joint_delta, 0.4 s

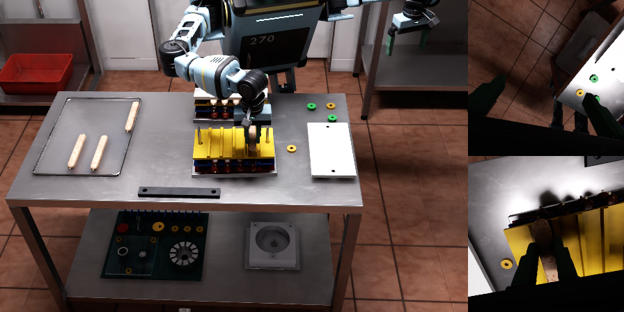R joints 118 32 -87 76 -88 96 57, 595 -210 140, 0 -1 -100, -22 -98 1, 23. L joints 140 60 -88 102 108 -110 50, 453 343 292, 1 0 -100, 7 -100 0, 110. Torso joints 427. Base. Camera 1788 -500 1228, -71 14 -69, 22 98 -3

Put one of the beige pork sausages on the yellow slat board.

R496502500503498496500498 B500500500
